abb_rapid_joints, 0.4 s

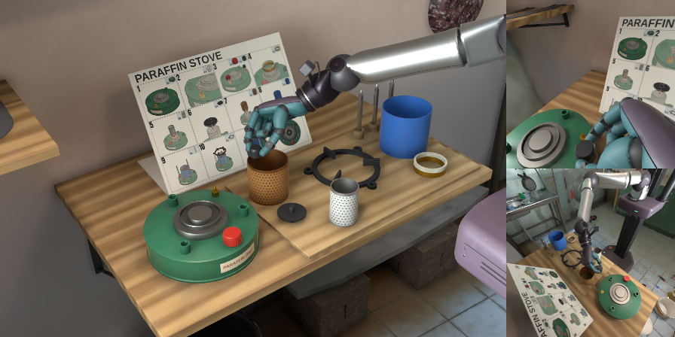R joints 34 88 69 76 -30 28 -6, 643 205 179, -29 64 -71, 91 41 0, 10, tips 15 30 124, 16 65 125, 6 45 63, -10 43 56, -22 42 51. Torso joints 804. Base. Camera -318 747 868, 73 -40 -56, -51 -86 -4
MoveAbsJ [34.2,87.6,69.1,76.2,-30.2,28.0,-6.2], vmax, fine, tool0;
g_MoveTo 10.0;
Set_thumb [15.1,29.7,124.1];
Set_index [15.5,64.5,125.2];
Set_middle [6.4,44.9,62.9];
Set_ring [-9.9,43.1,55.8];
Set_little [-21.9,41.7,50.8];
Set_torso [804.5];
Set_base [0.0,0.0,0.0];

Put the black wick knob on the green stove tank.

MoveAbsJ [20.5,95.5,69.4,60.1,-31.8,26.6,-6.3], vmax, fine, tool0;
g_MoveTo 0.0;
Set_thumb [16.1,39.9,121.3];
Set_index [17.0,53.6,122.3];
Set_middle [6.3,44.7,63.3];
Set_ring [-10.1,42.7,55.8];
Set_little [-21.4,41.5,50.9];
Set_torso [805.5];
